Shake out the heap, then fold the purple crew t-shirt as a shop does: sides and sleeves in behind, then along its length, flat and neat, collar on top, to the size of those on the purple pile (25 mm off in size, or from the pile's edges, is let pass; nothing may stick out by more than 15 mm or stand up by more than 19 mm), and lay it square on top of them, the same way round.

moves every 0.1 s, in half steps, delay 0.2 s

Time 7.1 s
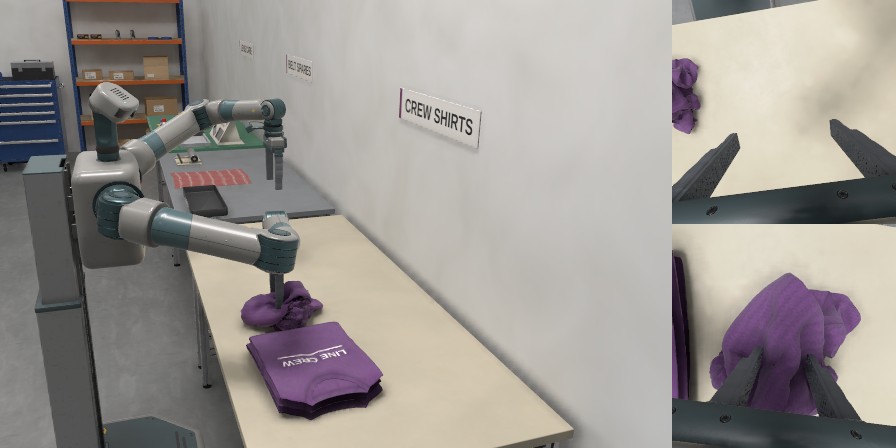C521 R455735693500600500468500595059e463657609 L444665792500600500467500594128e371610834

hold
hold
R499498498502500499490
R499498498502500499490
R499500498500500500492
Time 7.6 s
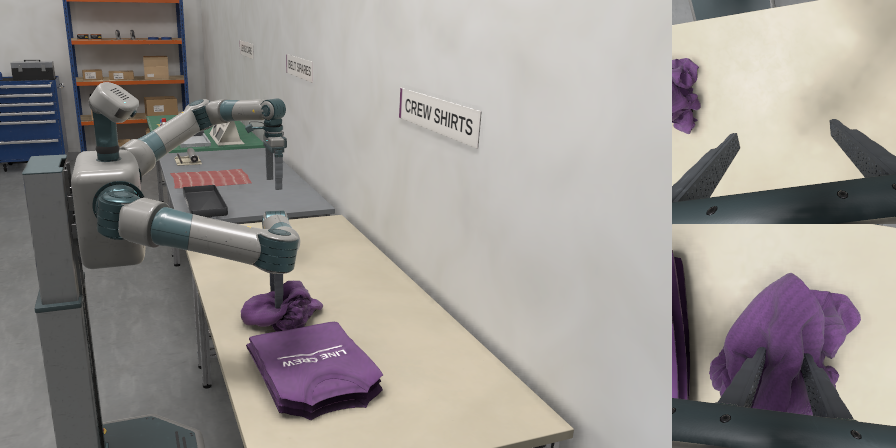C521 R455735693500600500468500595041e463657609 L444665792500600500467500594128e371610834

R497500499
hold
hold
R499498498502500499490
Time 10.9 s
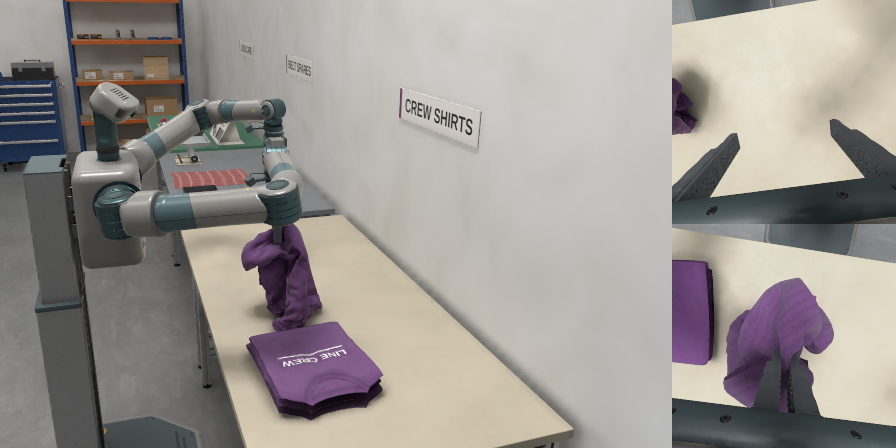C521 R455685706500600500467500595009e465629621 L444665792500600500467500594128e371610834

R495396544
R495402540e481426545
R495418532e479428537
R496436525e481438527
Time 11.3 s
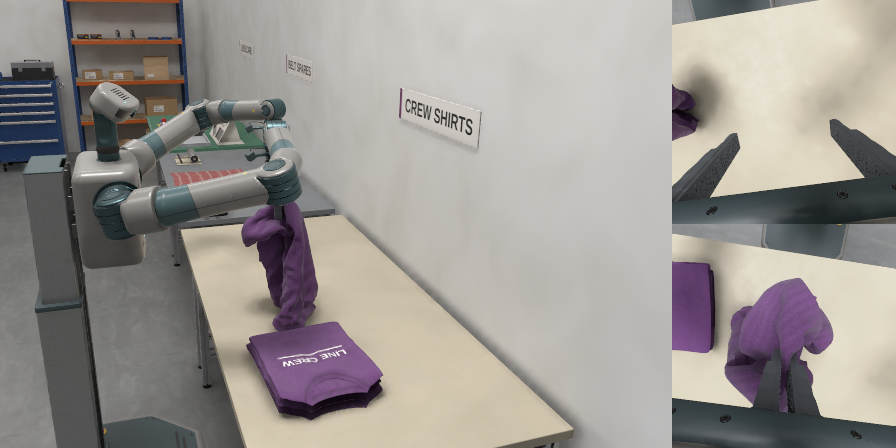C521 R455668713500600500467500595009e464618629 L444665792500600500467500594128e371610834

R497460515
hold
R500492500
hold
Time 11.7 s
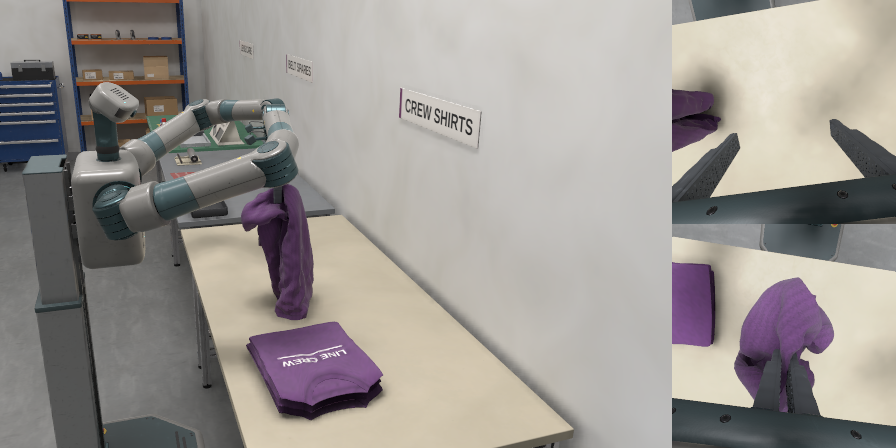C521 R454658718500600500467500595009e461607634 L444665792500600500467500594128e371610834

hold
hold
hold
R498492497 L498492497
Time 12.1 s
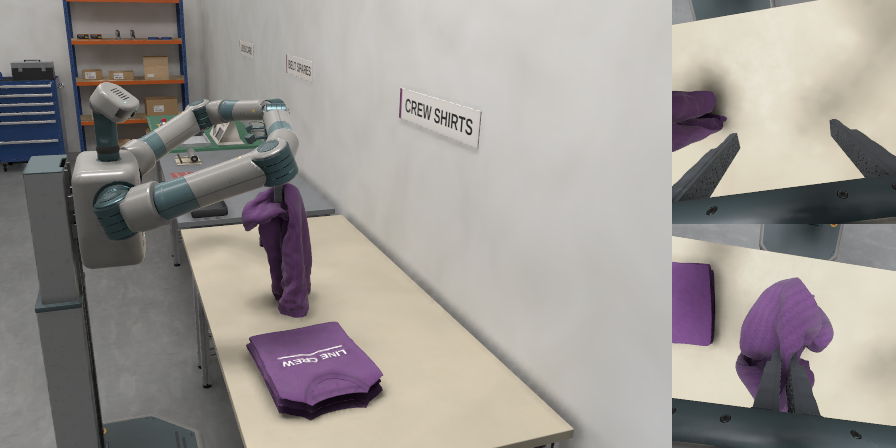C521 R454658718500600500467500595009e460607635 L444665792500600500467500594128e371610834

R498484497e501488502 L498482497e505488497
R498470497e501474502 L498470497e505474497
R498456497e501460502 L498456497e505460497
R496444497e500452504 L496444497e505452497
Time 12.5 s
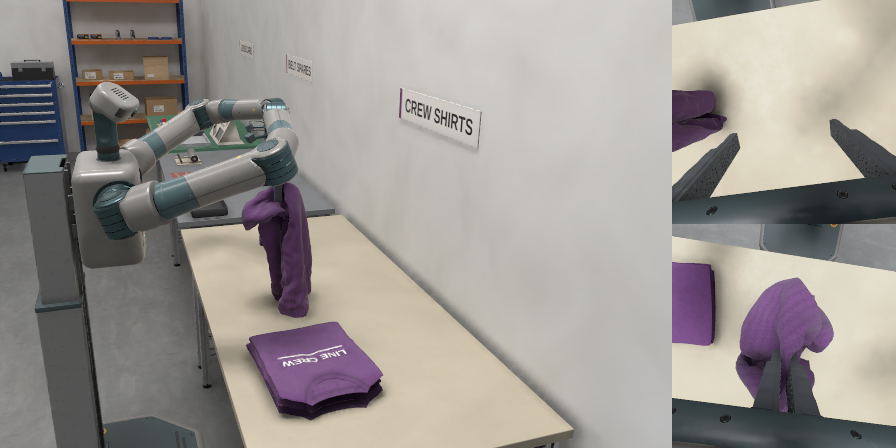C521 R454657718500600500467500595009e460606635 L444664792500600500467500594128e371610834

R496434497e500446504 L496434497e505446497
R497432499e500444504 L499432498e505442497
R499434498e500442504 L499434498e507442496
R499438498e499444503 L499438498e505444497
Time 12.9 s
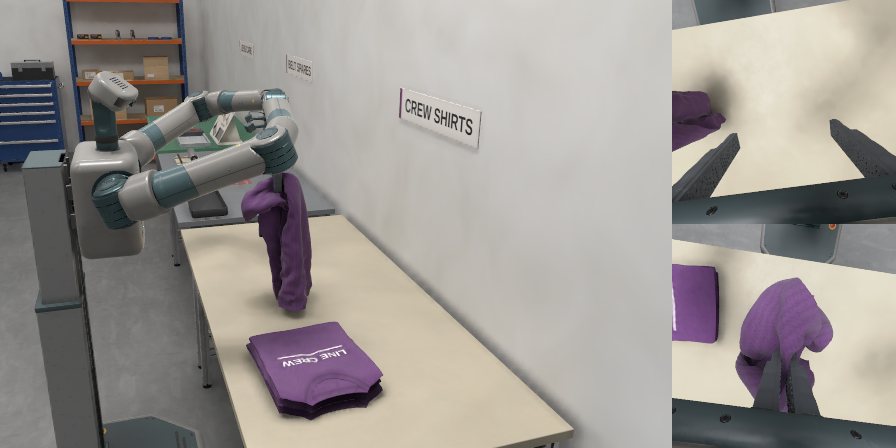C521 R454648718500600500467500595009e460598635 L444655792500600500467500594128e370602834

R498444497e501448502 L498444497e505448497
R498446497e501452502 L498448497e505450497
R498448497e501454502 L498450497e506452499
R498446497e501452502 L498446497e505450497
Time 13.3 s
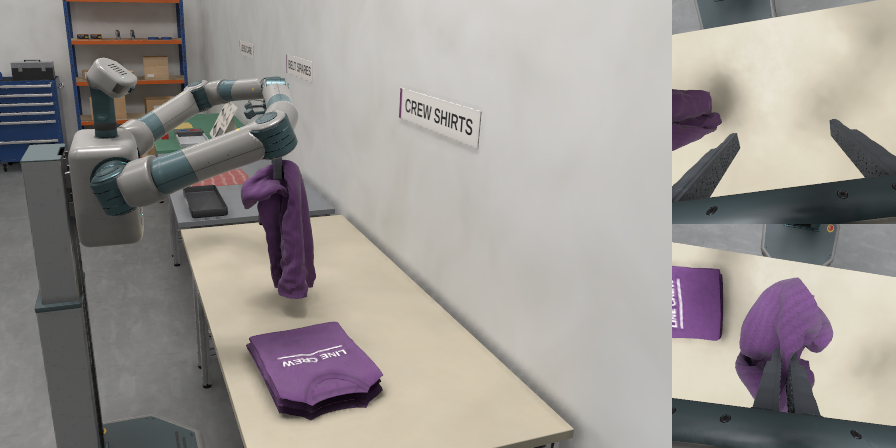C521 R454638718500600500467500595009e460589635 L444645792500600500467500594128e370593833

R498446497e502452503 L498446497e505450497
R498446497e502452503 L498446497e506450499
R498442497e502448503 L498444497e506448499
R498440497e502444503 L499440498e506444499
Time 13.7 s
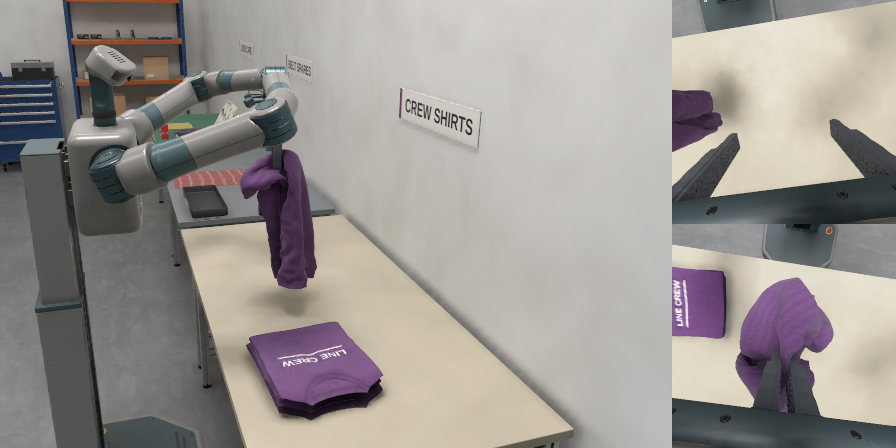C521 R454630718500600500467500595009e460580635 L444637792500600500467500594128e370584833

R498438497e501442502 L499438498e505442497
R498440497e501444502 L496438497e505444497
R496442497e502448503 L496442497e505446497
R496442497e502448503 L498442497e505448497
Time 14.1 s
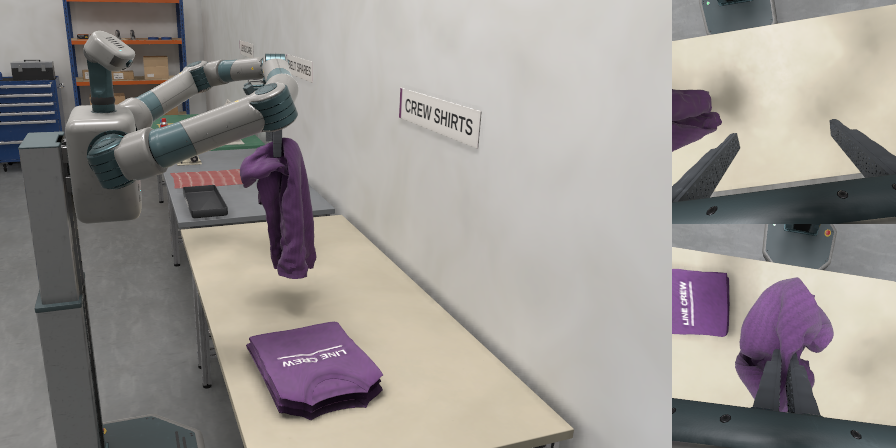C521 R454621718500600500467500595009e460571635 L444628793500600500467500594128e370575834

R497444499e502450503 L498446497e506448499
R499450498e504450503 L498450497e506450499
R499462498e504460503 L498462497e506458499
R498476497 L498476497
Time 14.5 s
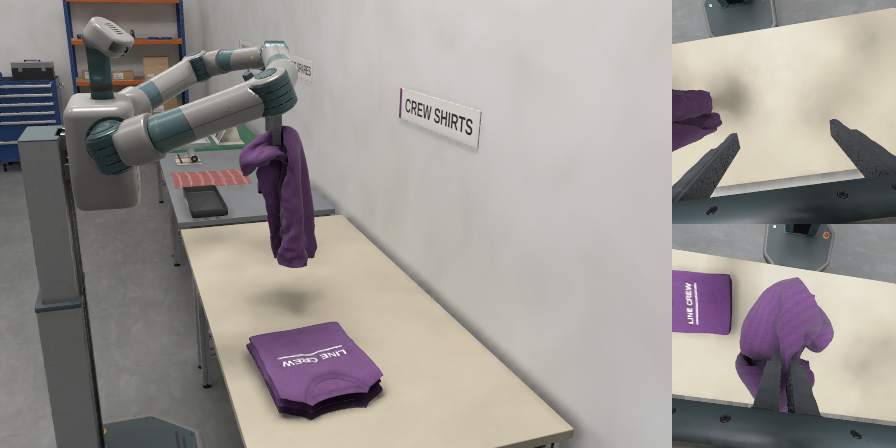C521 R454612718500600500467500595009e460562635 L444619792500600500467500594128e370566834

hold
hold
hold
hold
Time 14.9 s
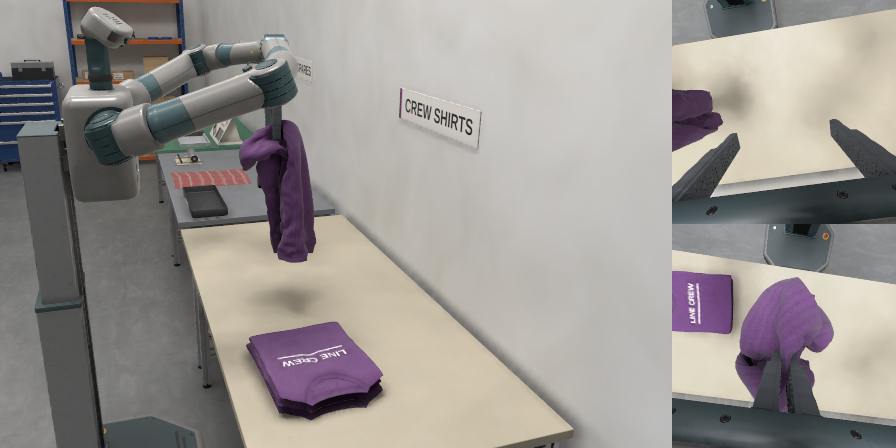C521 R454608718500600500467500595009e460557635 L444616792500600500467500594128e370560834

hold
R498490497501500497500 L494504494499502494500
R498486497502500495500 L491516491498506488500
R499478498502500492500 L487532489496512481500
R499472498504500491500 L483542486493514474496
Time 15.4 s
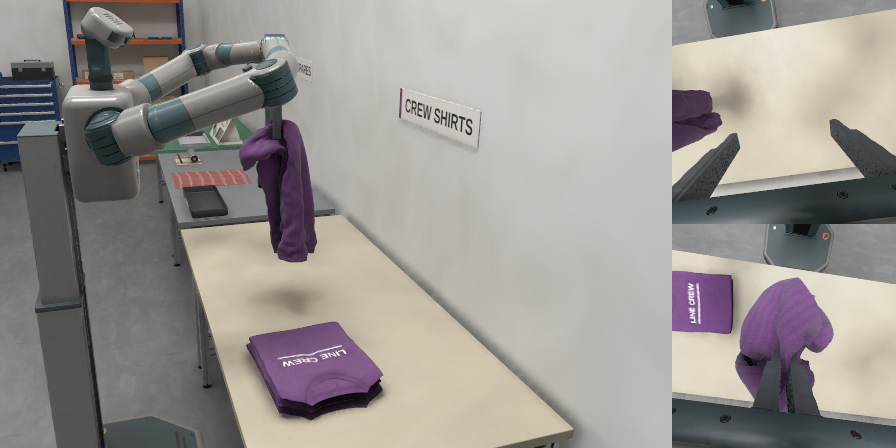C521 R454608718500600500467500595009e460556635 L444616792500600500467500594128e370560834

R500466500505500488500 L481550483492518470500
R502462499505500488500 L479556479490520466500
R502462499504500486500 L478558478489522465500
R503460496504500486500 L477558476489522465497
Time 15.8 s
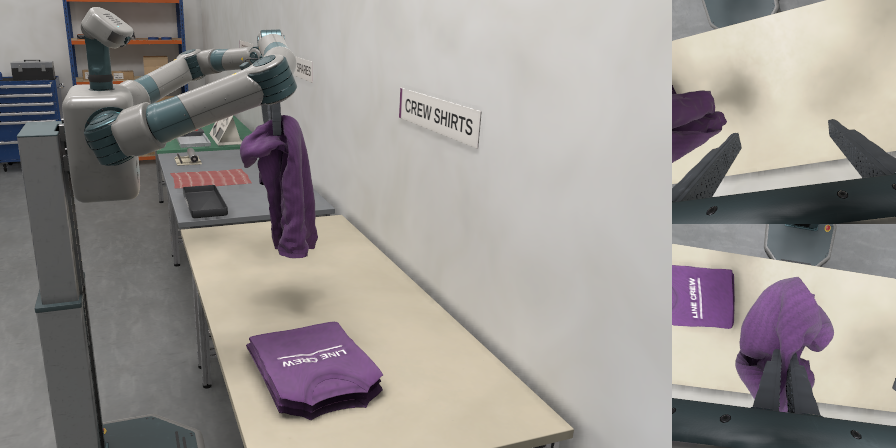C521 R455604718505600502467500595009e459554634 L442622791513599496474507596124e363566840

R503460496504500486500 L477558476489520465500e420560538
R501460497505500488500 L477558476489520465500e421554530
R501462497505500488500 L477556476489520463500e416556526
R501462497506500485500 L476556474489522463497
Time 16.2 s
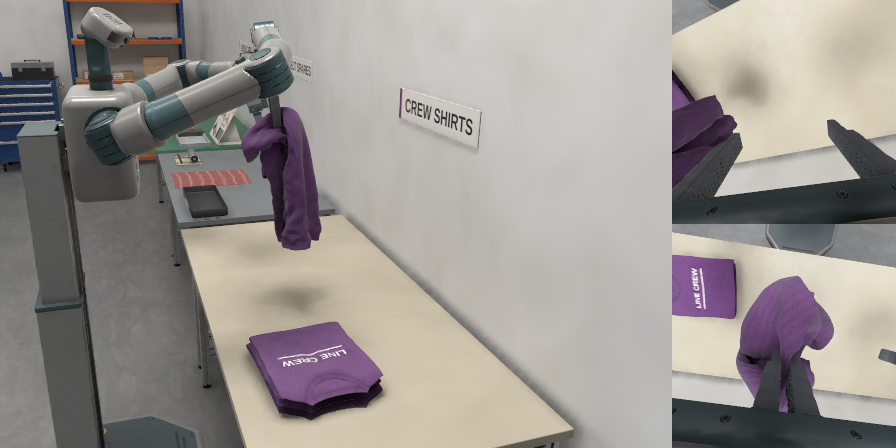C521 R455598718512599504467500595009e458550633 L439632788531594489489516598121e351576846

R503460496506500485500 L476554474490522462500
R503460498506500485500 L475556475491522464500
R503460496504500486500 L475556475491520464500
R503462496504500486500e491474496 L475556475489520465496
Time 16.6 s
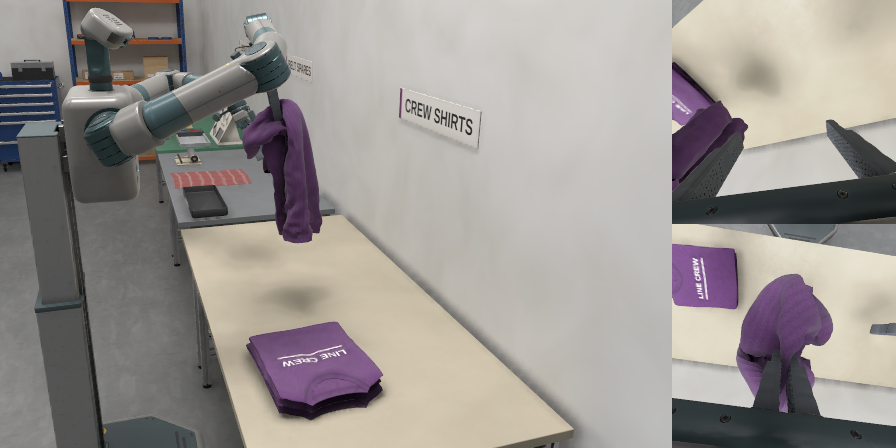C521 R456593718519598507467500595009e456546632 L436642784548585479504522597118e336585851

R503460496504500486500e488472495 L475554475489520463500
R502460499506500485500 L473554476489522463500
R501462497507500487500 L470554475491522464500
R501460497507500487500 L470554475491520464497
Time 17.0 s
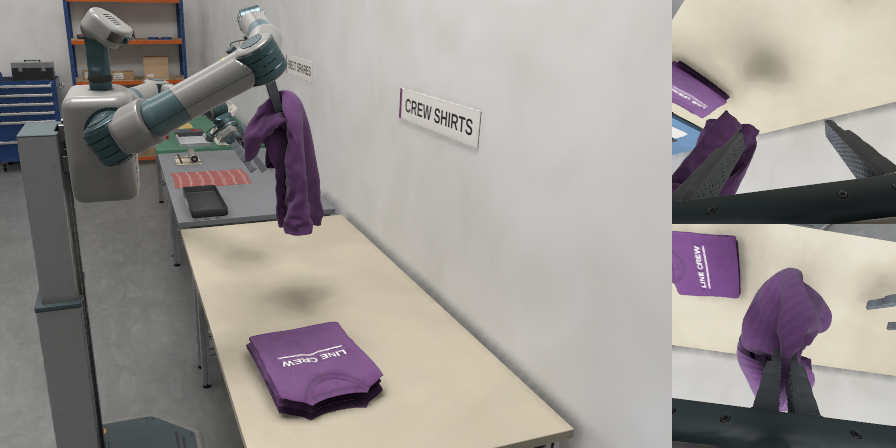C521 R457586719527596509467500595009e454542631 L432651781561573468520525595114e323593852

R503460496505500488500 L472554474491520464500
R503460496504500486500 L472552474489520465500
R503464498504500486500 L474548478490520466500
R501466497505500488500 L475544480492518470500
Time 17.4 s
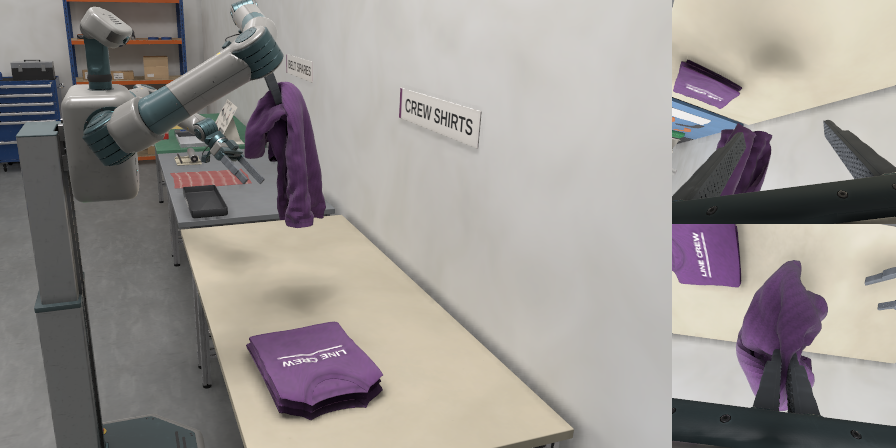C521 R457580719533594512467500595009e452538630 L428660777570557457536524590111e312600852

R501470497503500489500 L475540480493516472497
R501470497504500491500 L475540480493516474500
R501470497503500489500 L474538478493516474500
R501468497503500489500 L475542480492516473500
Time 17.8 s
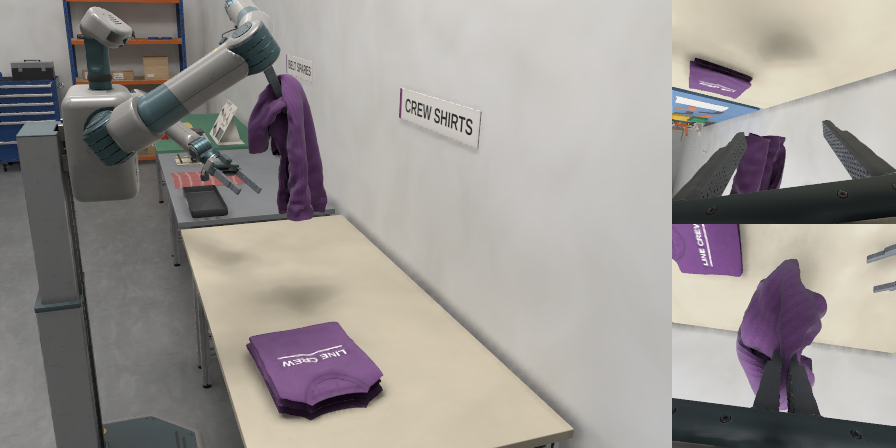C521 R458575719539591514467500595009e450535629 L424668774573542447550520584108e308605851

R501464497505500488500 L472546479491516468500
R501462497505500488500 L469550478492518465497
R501460497506500485500 L467552477491520464500
R500460496504500486500e484476493 L469550476491520464500
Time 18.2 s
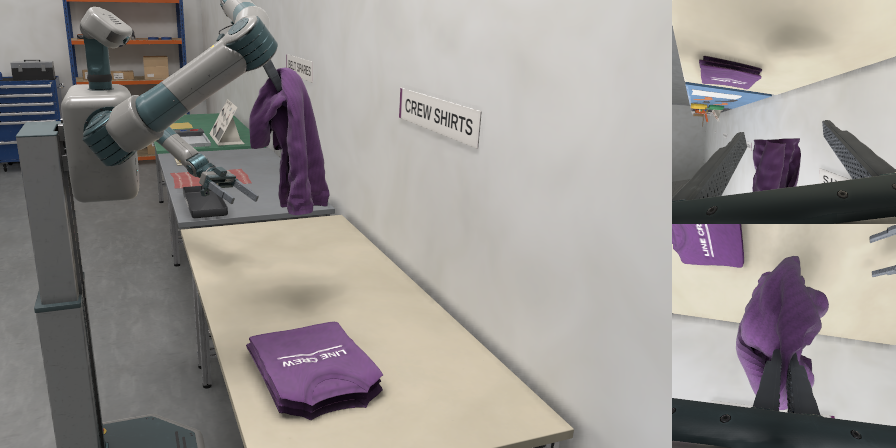C521 R458571719545588515467500595009e448533629 L420675771573528438560516578108e307613849

R500462496504500486500e479472491 L467550477490520466500
R501466497503500489500e481472490 L470544480492516470497
R501472497504500491500e484480493 L475536484494514476500
R501480497503500494500 L482524487496510484500
